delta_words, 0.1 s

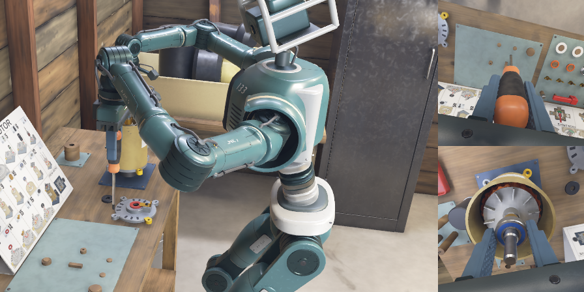R -233 690 1644, 1 100 1, -11 1 -99, 39. L -193 578 1139, -2 100 0, -12 0 -99, 29. Base. Camera 921, 3 43 90, 100 -7 0

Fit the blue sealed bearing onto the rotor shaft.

R down 9 tipaway 0 close 39 L right 0 close 28
